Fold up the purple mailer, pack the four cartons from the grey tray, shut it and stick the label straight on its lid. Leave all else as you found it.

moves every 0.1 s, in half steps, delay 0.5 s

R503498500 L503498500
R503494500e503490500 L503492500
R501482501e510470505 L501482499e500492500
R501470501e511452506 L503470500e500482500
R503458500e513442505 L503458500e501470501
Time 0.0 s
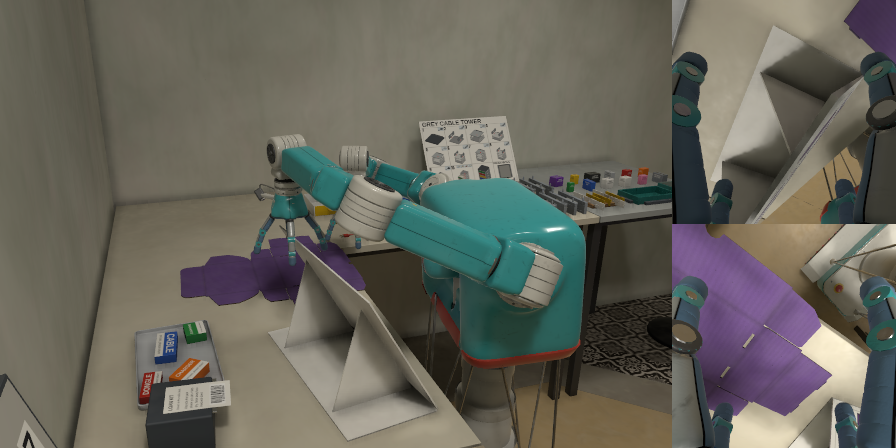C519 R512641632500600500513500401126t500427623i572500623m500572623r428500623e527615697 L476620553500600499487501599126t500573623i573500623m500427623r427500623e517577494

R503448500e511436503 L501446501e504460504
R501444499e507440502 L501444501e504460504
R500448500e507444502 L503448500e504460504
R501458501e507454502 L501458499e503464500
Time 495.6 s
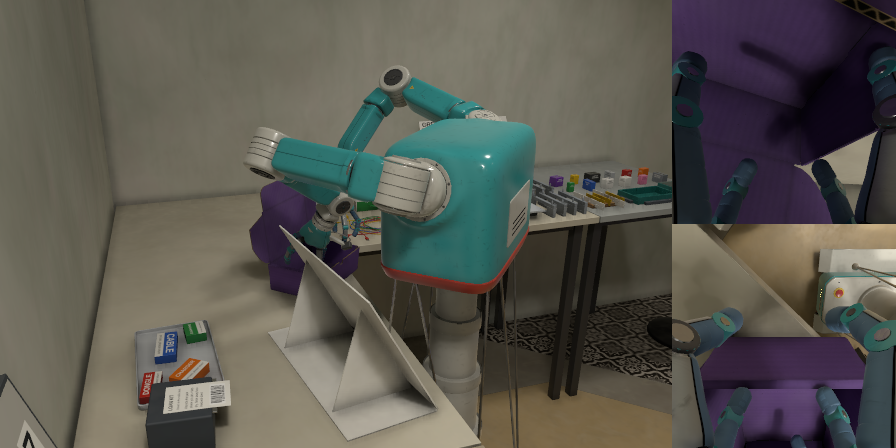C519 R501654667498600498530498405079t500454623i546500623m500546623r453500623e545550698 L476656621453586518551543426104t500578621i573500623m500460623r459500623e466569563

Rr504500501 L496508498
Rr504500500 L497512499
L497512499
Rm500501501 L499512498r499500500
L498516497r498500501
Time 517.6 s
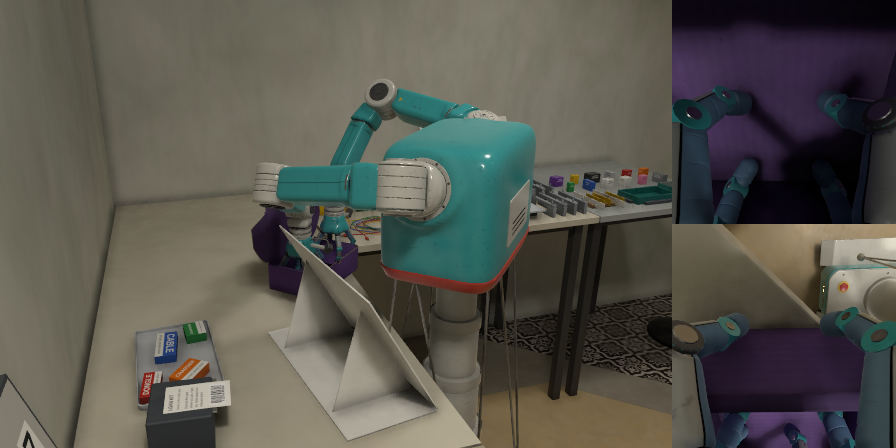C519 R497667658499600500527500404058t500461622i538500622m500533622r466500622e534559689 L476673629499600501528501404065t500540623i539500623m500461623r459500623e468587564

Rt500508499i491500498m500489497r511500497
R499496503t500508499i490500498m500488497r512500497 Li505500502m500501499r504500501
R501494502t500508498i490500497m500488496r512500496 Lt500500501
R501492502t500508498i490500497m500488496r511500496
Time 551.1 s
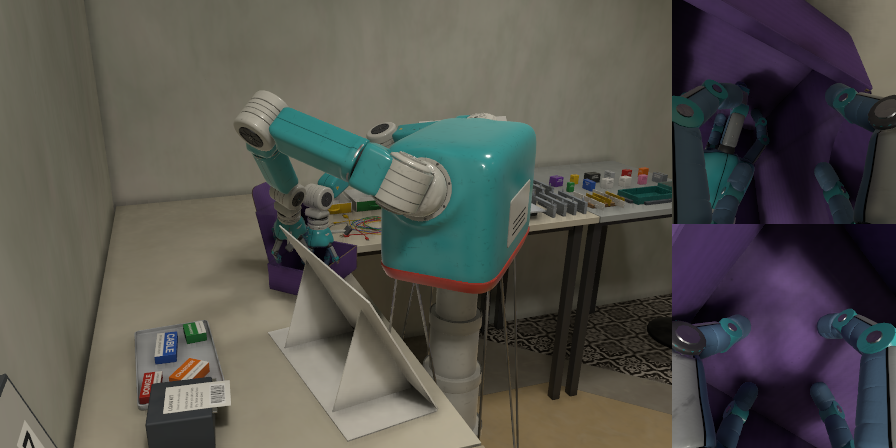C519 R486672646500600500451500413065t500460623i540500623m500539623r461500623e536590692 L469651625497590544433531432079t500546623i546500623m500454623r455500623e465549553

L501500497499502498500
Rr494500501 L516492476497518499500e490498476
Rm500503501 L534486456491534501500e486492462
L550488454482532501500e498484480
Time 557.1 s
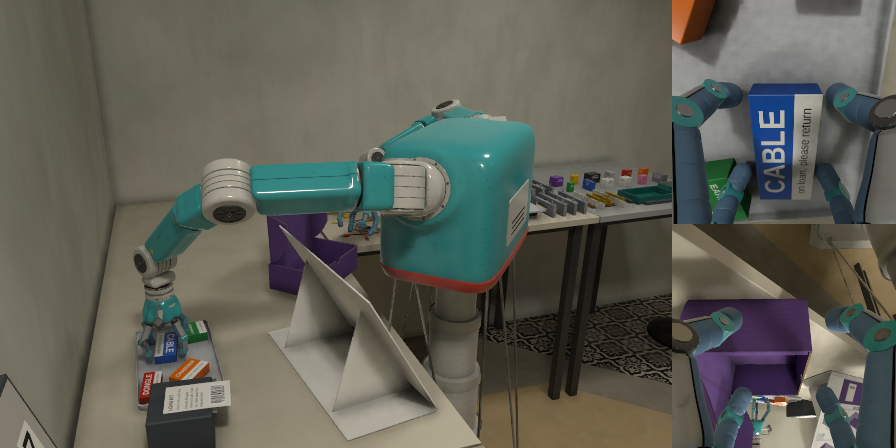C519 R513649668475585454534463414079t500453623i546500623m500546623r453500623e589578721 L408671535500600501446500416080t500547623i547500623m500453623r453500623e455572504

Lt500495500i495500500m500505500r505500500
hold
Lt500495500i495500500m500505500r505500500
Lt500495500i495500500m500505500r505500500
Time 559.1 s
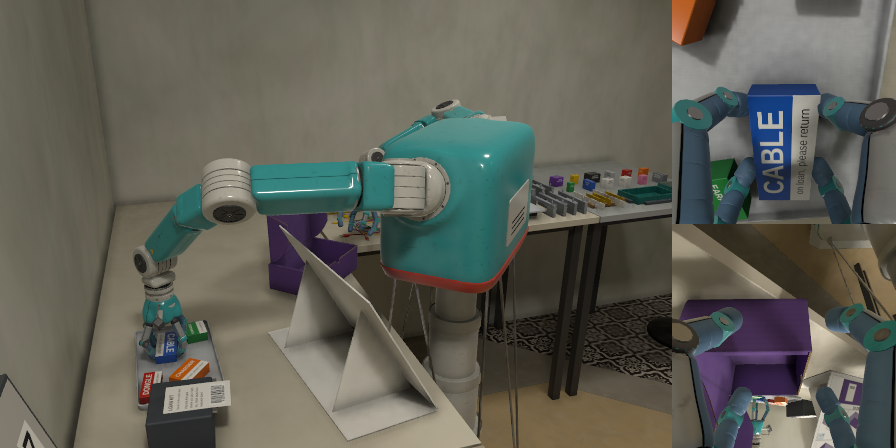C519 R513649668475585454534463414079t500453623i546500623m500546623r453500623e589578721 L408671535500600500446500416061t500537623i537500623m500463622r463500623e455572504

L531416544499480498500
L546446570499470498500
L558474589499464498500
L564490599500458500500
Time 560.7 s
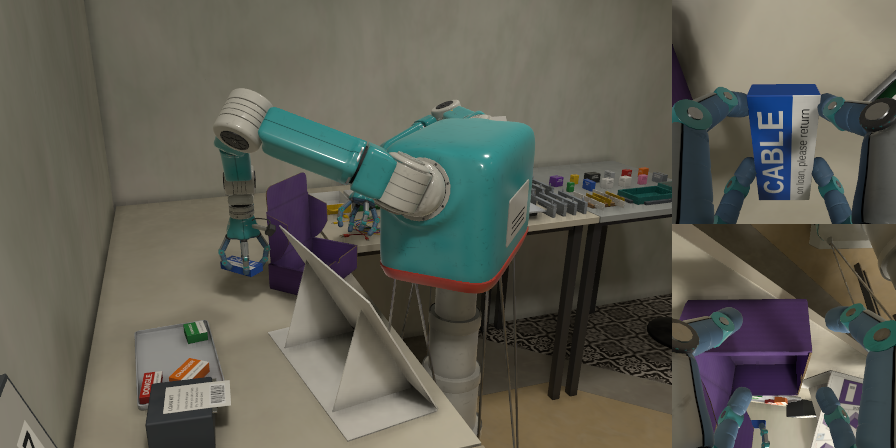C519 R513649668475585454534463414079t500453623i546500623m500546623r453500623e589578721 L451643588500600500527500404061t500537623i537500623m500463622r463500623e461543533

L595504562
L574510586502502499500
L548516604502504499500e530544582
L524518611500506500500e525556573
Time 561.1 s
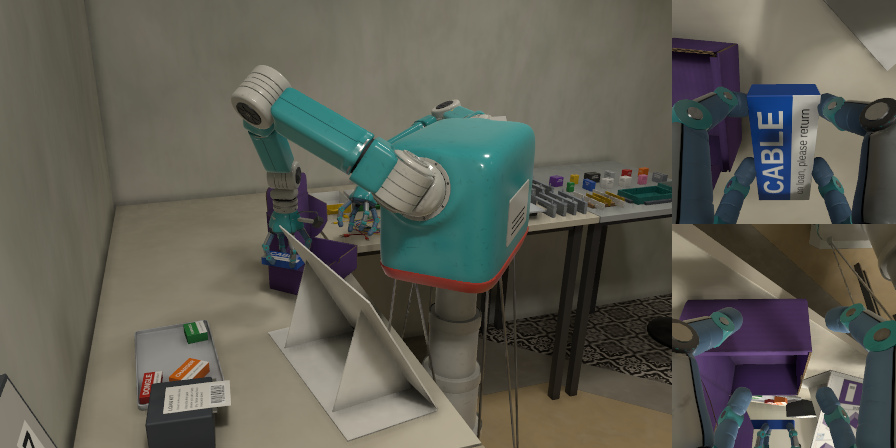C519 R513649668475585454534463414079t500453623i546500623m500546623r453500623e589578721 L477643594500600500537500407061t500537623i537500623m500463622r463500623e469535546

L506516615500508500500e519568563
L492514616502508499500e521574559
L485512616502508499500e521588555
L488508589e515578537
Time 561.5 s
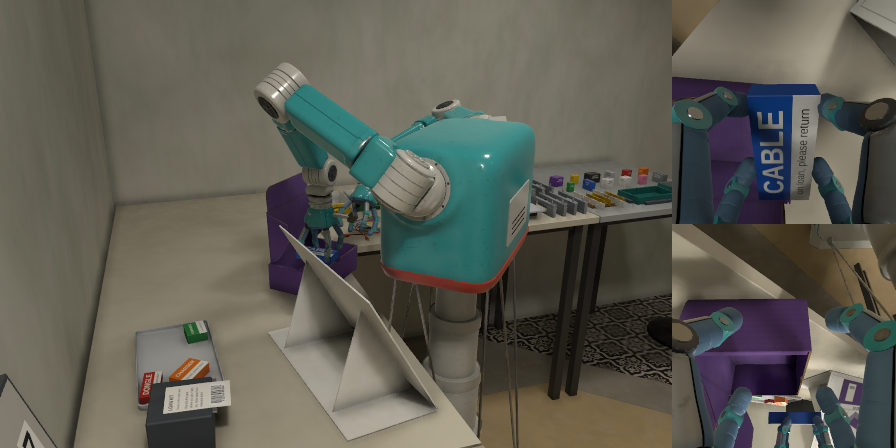C519 R513649668475585454534463414079t500453623i546500623m500546623r453500623e589578721 L493646612500600500536500407061t500537623i537500623m500463622r463500623e477539565

L491502540501502502500e507540516
hold
hold
hold
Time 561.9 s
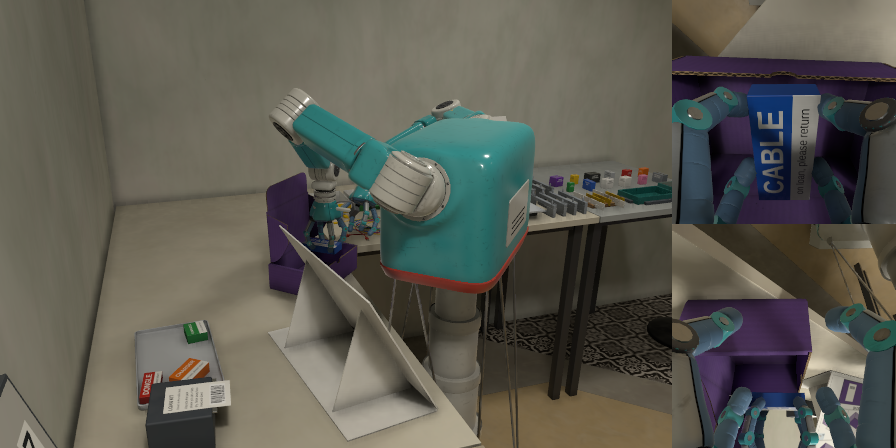C519 R513649668475585454534463413079t500453623i546500623m500546623r453500623e589578721 L492649638501600500530500405061t500537623i537500623m500463622r463500623e482556578

hold
hold
L500498500
Li481501495r519501495
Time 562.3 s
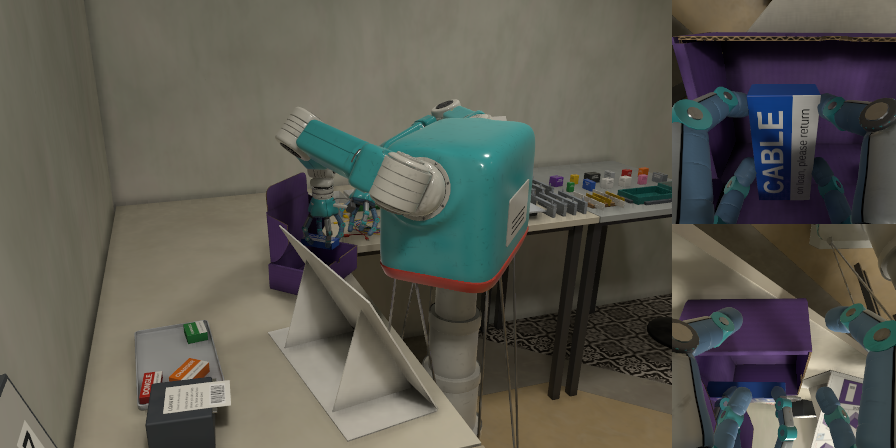C519 R513649668475585454534463414079t500453623i546500623m500546623r453500623e589578721 L491650643500600500529500404061t500537623i537500623m500463622r463500623e483561580

Li481501495r519501495
Li481501495r519501495
Li481501495r519501495
L502502499i481501495r519501495
L502534499i481501495r519501495e493538500
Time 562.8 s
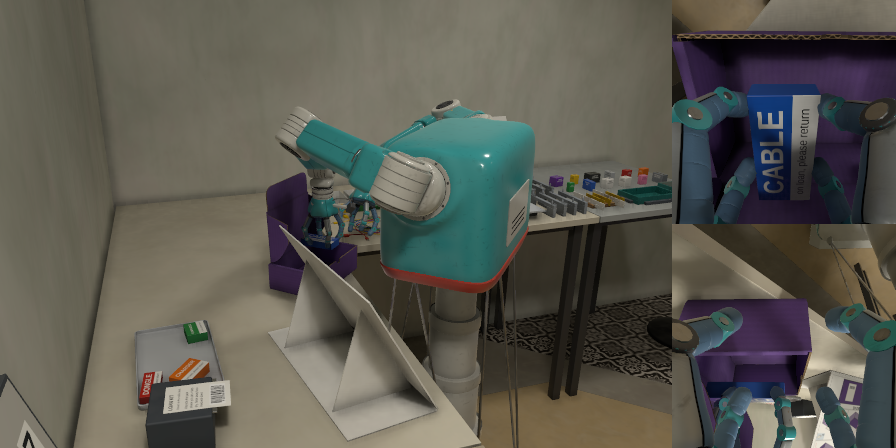C519 R513649668475585454534463414079t500453623i546500623m500546623r453500623e589578721 L490650643500600500529500404061t500537623i537500623m500463622r463500623e483562580

L503568498i481501495r519501495e492566502
L502584496500498500500i481501495r519501495e502570508
L500578500i481502495r519502495e505572504
L502554499i481502495r519502495
L502526499i481502495r519502495
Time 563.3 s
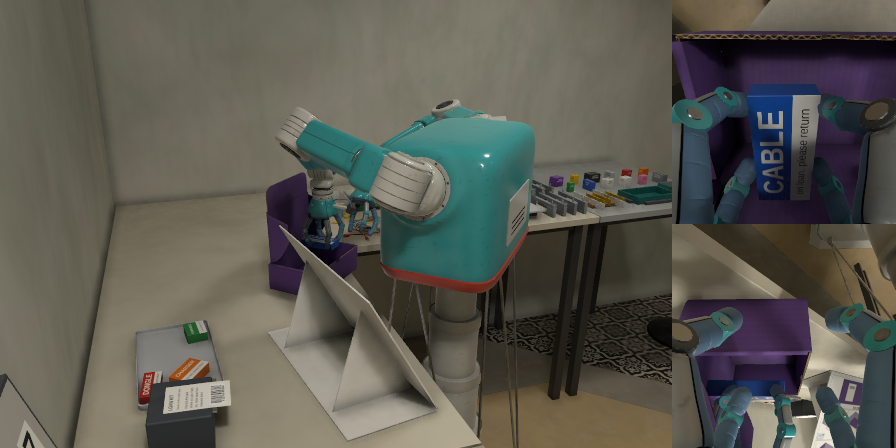C519 R513649668475585454534463414079t500453623i546500623m500546623r453500623e589578721 L491654643500600500529500404061t500537623i537500623m500463622r463500623e482565580

Li481502495r519502495
L502500499i481502495r519502495
Li481502495r519502495
Li481502495r519502495
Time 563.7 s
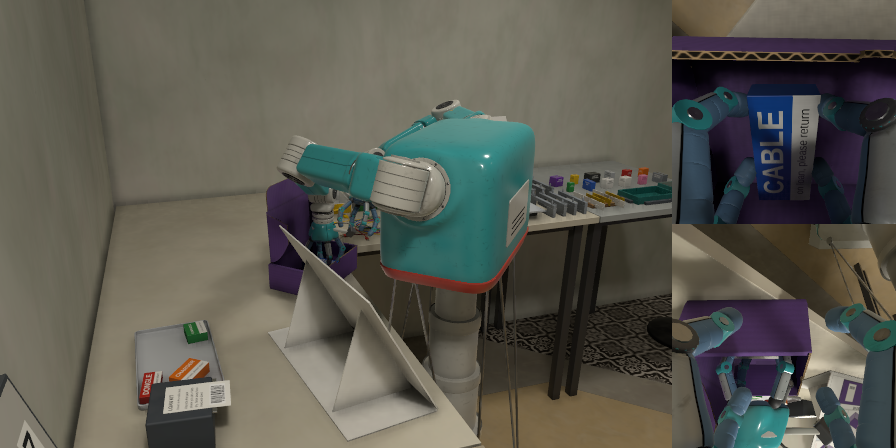C519 R513649668475585454534463414079t500453623i546500623m500546623r453500623e589578721 L491670643500600500530500405061t500537623i537500623m500463622r463500623e483580581

Li481502495r519502495
Li481502495r519502495
Li481502495r519502495
L502498499i481502495r519502495
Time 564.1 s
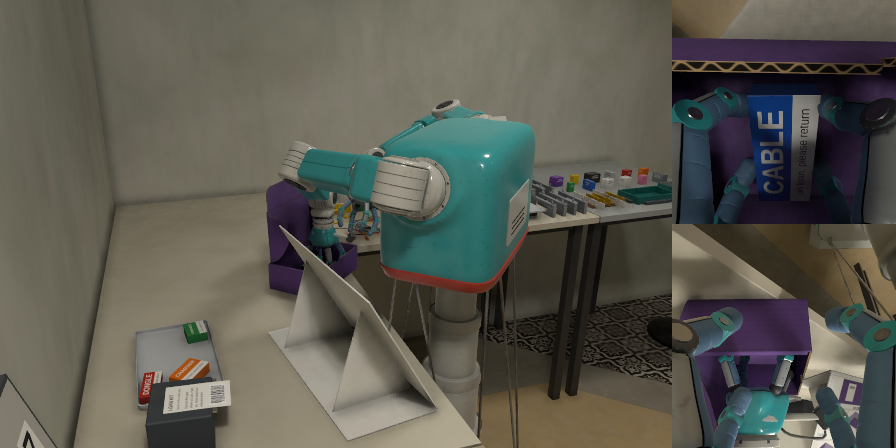C519 R513649668475585454534463414079t500453623i546500623m500546623r453500623e589578721 L491672643500600500530500405061t500537623i537500623m500463622r463500623e483581581

Li481502495r519502495
Li481502495r519502495
Li481502495r519502495
Li481502495r519502495
Lt500493499i490501498m500510498r510501498
Lt500500499i499500500m500501500r501500500
Lt500501500i501500500m500499500r499500500
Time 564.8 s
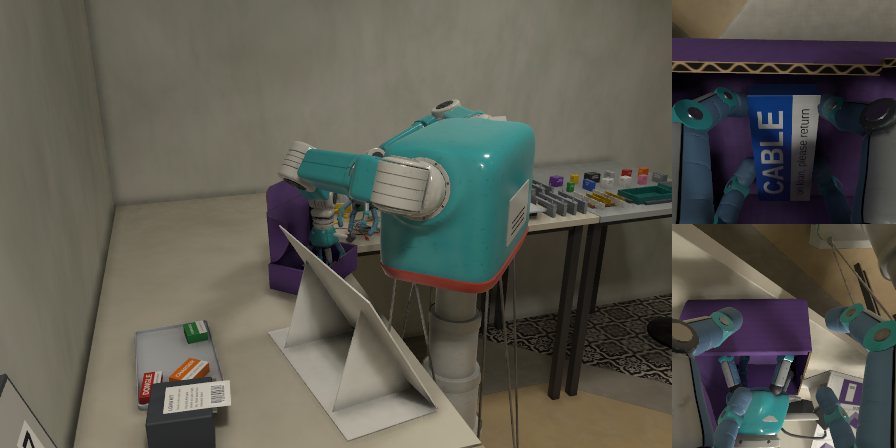C519 R513649668475585454534463414079t500453623i546500623m500546623r453500623e589578721 L491672643500600500530500405061t500537623i537500623m500463622r463500623e483581581

Lt500502500i502500500m500498500r498500500
Lt500503500i503500500m500497500r497500500
Lt500508500i508500500m500492500r492500500
Lt500511500i511500500m500489500r489500500
Lt500508500i508500500m500491500r492500500
Lt500503500i504500500m500496500r496500500
hold
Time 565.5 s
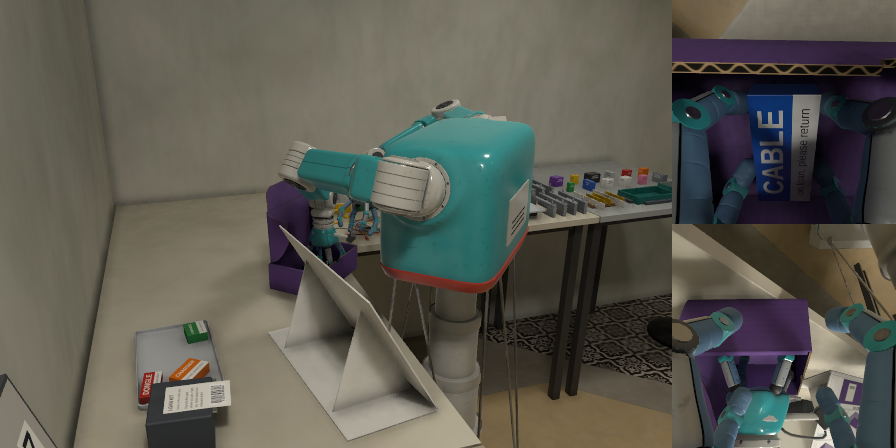C519 R513649668475585454534463414079t500453623i546500623m500546623r453500623e589578721 L491672643500600500530500405066t500540623i540500623m500460623r460500623e483581581

L502482499
L500452500
L498432501
L498428501
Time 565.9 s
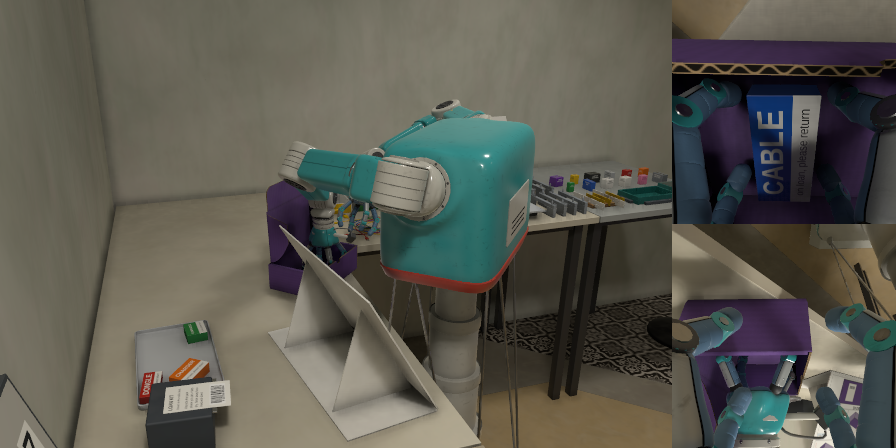C519 R513649668475585454534463414079t500453623i546500623m500546623r453500623e589578721 L491672643500600500530500405085t500550623i549500623m500451623r451500623e483581581

L501430483
L509432453500498500500e472426465
L514444422500496500500
L517466399500494500500
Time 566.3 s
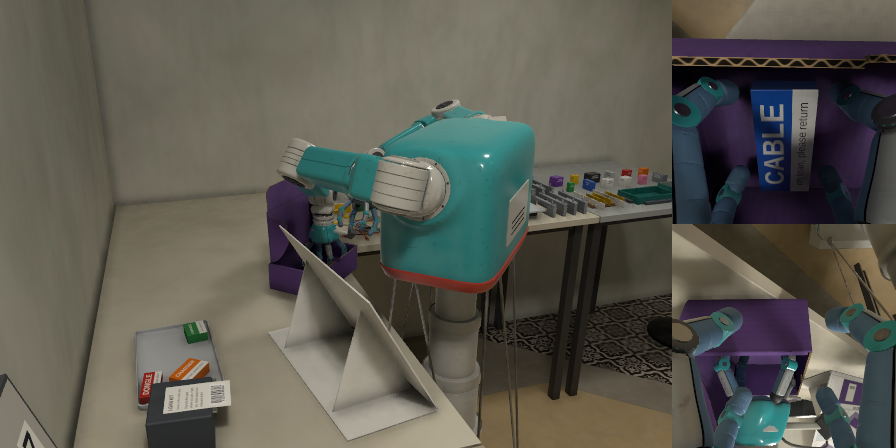C519 R513649668475585454534463414079t500453623i546500623m500546623r453500623e589578721 L491665643500600500530500405086t500549623i549500623m500451623r451500623e481575580

L511478389500492500500
L500480386497492499500e467444429
L483480389497494499500e468452423
L464480396499496498500e467464413
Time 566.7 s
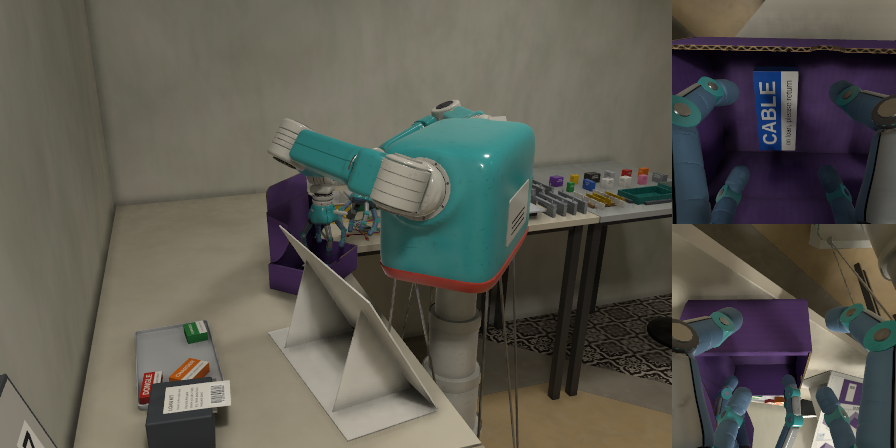C519 R513649668475585454534463414079t500453623i546500623m500546623r453500623e589578721 L491652639500600501531501405085t500549623i549500623m500451623r451500623e478564576

L439484409e467478406
L417488426
L402492449498500501500
L393496473498502501500
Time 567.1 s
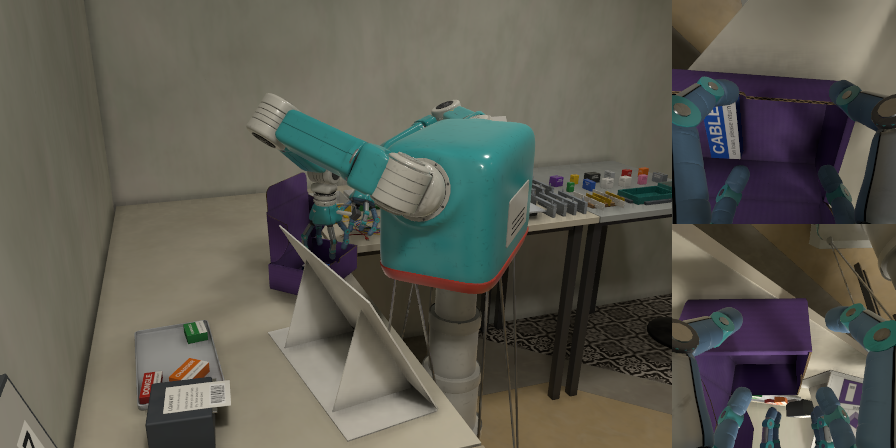C519 R513649668475585454534463414079t500453623i546500623m500546623r453500623e589577721 L492646612499600500536501407085t500549623i549500623m500451623r451500623e468547556

L389500482498514501500
L388502476501530502500e485526460
L391504465501544502500
L396504455501552502500
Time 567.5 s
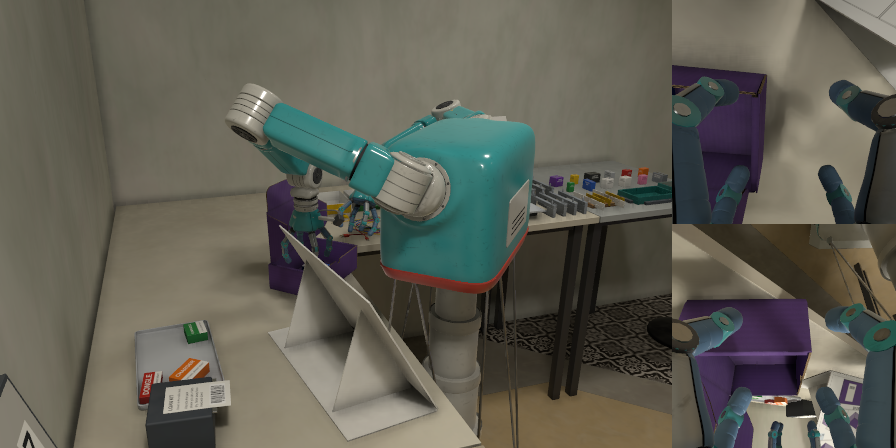C519 R513649668475585454534463414079t500453623i546500623m500546623r453500623e589578721 L477643594500600501538500407085t500549623i549500623m500451623r451500623e461545536

L414504437501554502500
L439502413499554503500e499510428
L461502395499554503500e506500417
L475502387498554501500e513500408
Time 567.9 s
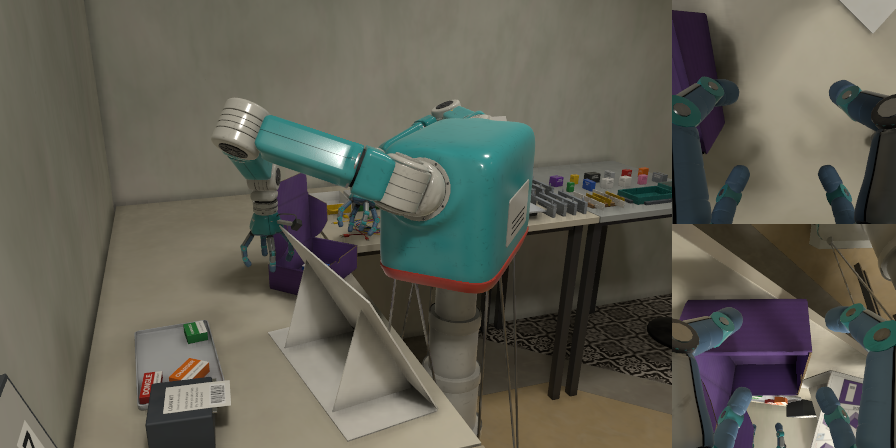C519 R513649668475585454534463414079t500453623i546500623m500546623r453500623e589578721 L455643589500600500527500404085t500549623i549500623m500451623r451500623e458550529

L476502386500552500500e519502410
L475504387500552500500e523506414
L475502387499554503500e528506418
L476502386499552503500e530504426
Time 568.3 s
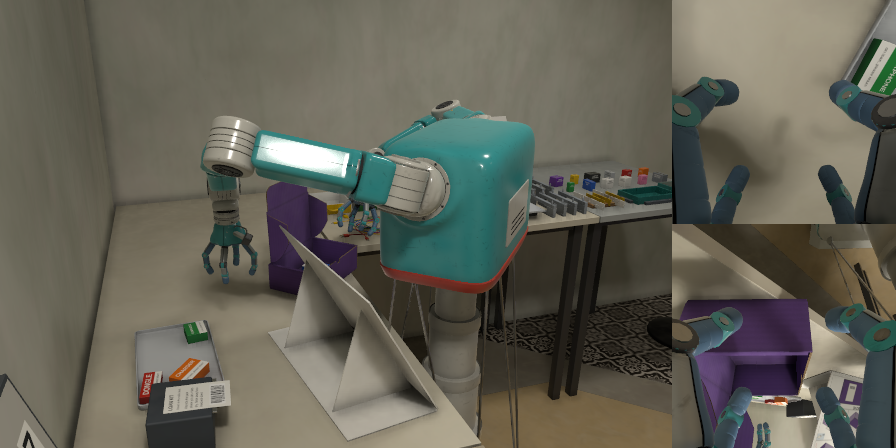C519 R513649668475585454534463414079t500453623i546500623m500546623r453500623e589578721 L435645572500600500482500402085t500549623i549500623m500451623r451500623e457555510

L476502386500552500500
L475502387500552500500
L475502387499552503500
L475502387499554503500
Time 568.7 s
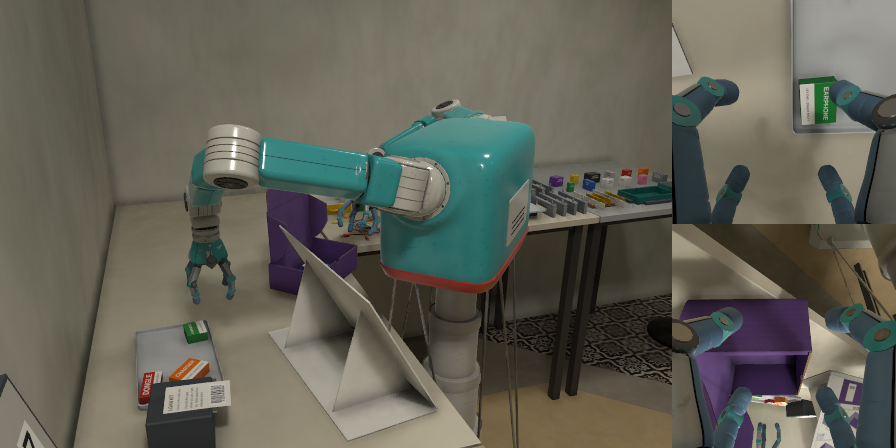C519 R513649668475585454534463414079t500453623i546500623m500546623r453500623e589578721 L430646547500600500445500416085t500549623i549500623m500451623r451500623e462556491

L483500412498542501500
L493500457
L498498492500504500500
hold
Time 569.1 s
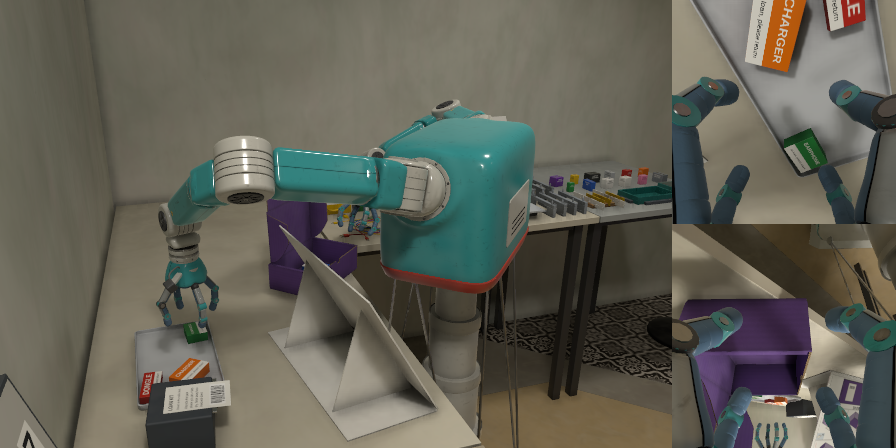C519 R513649668475585454534463414079t500453623i546500623m500546623r453500623e589578721 L424647522500600501417500444085t500549623i549500623m500451623r451500623e470557476

hold
L524532513500492500500e492502510
L542568528500486500500
L535586523500488500500
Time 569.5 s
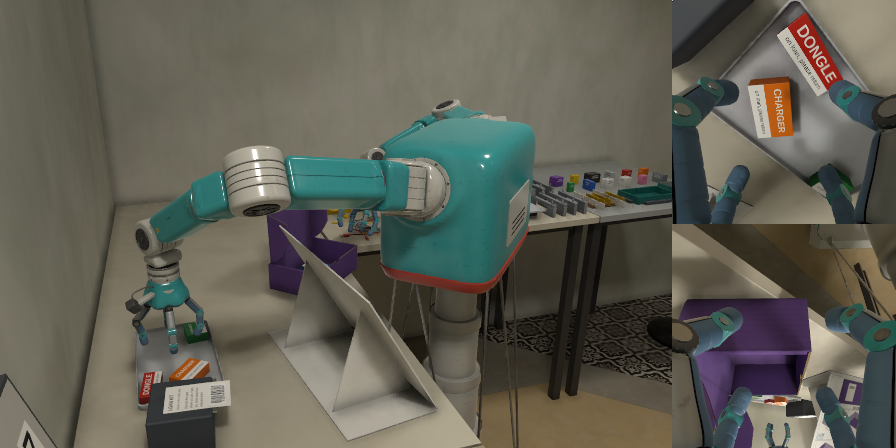C519 R513649668475585454534463414079t500453623i546500623m500546623r453500623e589578721 L421648507500600500406500465085t500549623i549500623m500451623r451500623e473559471

L521590511500492500500
L509568504
L504538502
L503514501
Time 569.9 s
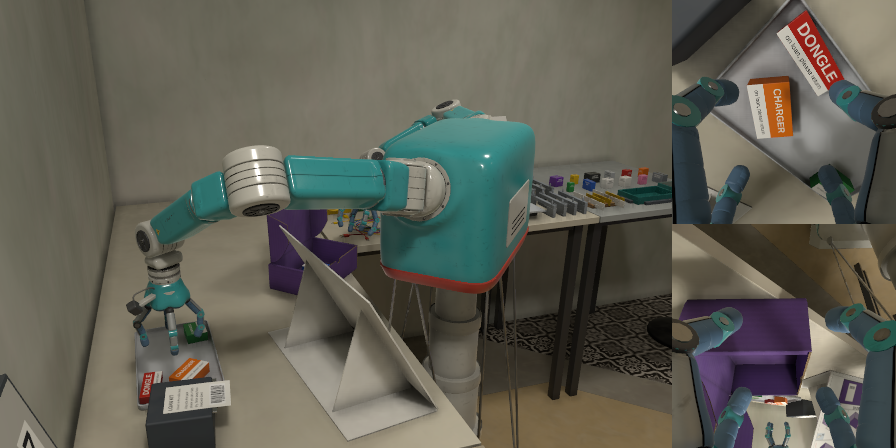C519 R513649668475585454534463414079t500453623i546500623m500546623r453500623e589578721 L424653509500600500408500462085t500549623i549500623m500451623r451500623e471560473

L502502499
hold
hold
Lt500494500i495500500m500506500r505500500
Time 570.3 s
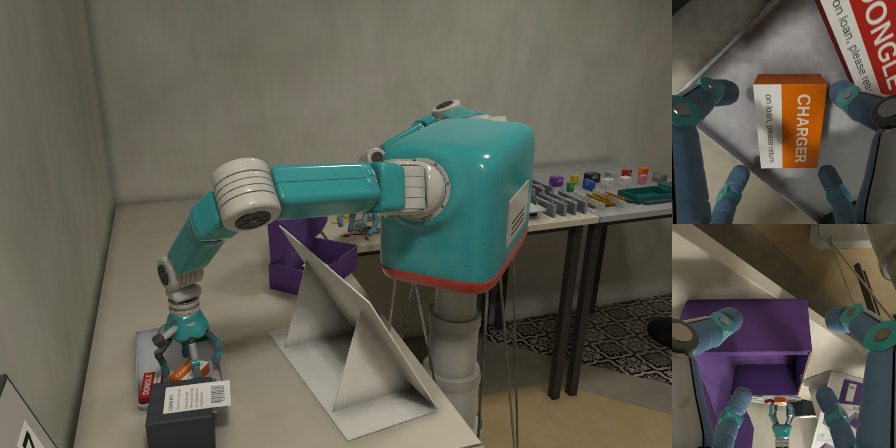C519 R513649668475585454534463414079t500453623i546500623m500546623r453500623e589578721 L428670512500600500410500457085t500549623i549500623m500451623r451500623e467567477

hold
Li495500500r505500500
Lt500495500i495500500m500505500r505500500
Lt500495500i495500500m500505500r505500500
Li495500500m500505500r505500500
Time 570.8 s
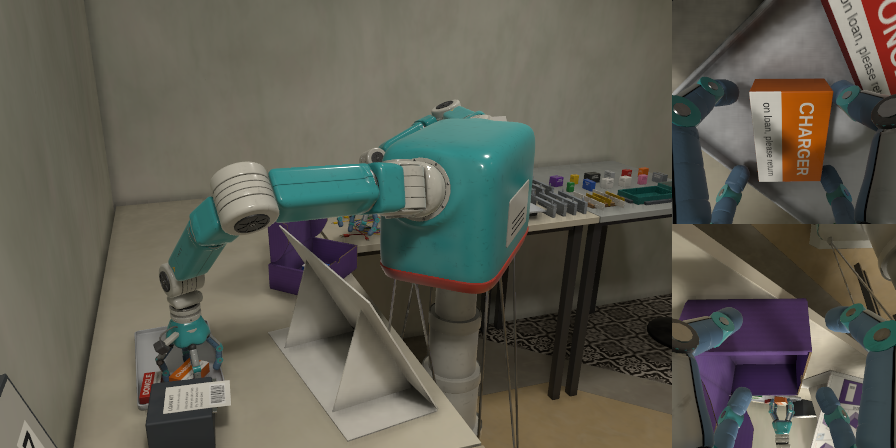C519 R513649668475585454534463414079t500453623i546500623m500546623r453500623e589578721 L428671512500600500410500457085t500549623i549500623m500451623r451500623e467567477

Lt500501500i499500500m500505500r505500500
Lt500497500i495500500m500505500r505500500
Lt500490499i486500498m500513498r513500498
Lt500484497i479500495m500520495r520500495
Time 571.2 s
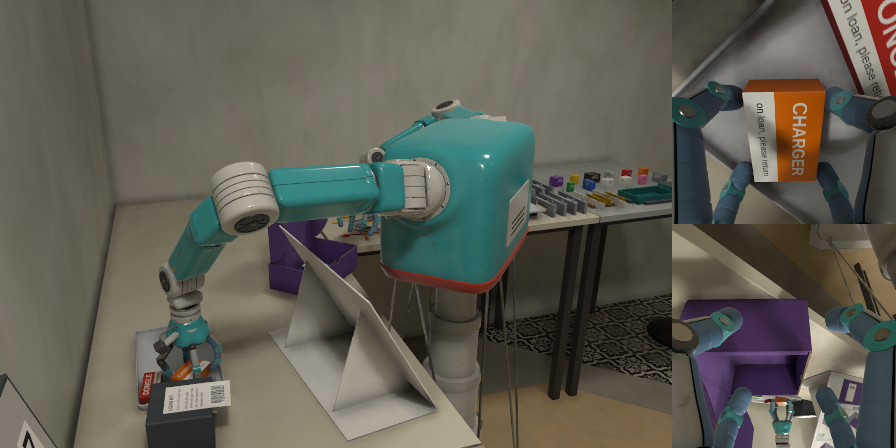C519 R513649668475585454534463414079t500453623i546500623m500546623r453500623e589578721 L428671512500600500410500457071t500542623i543500623m500458623r457500623e467567477

Li479500495m500521495r521500495
Lm500520495
hold
hold
L502476499
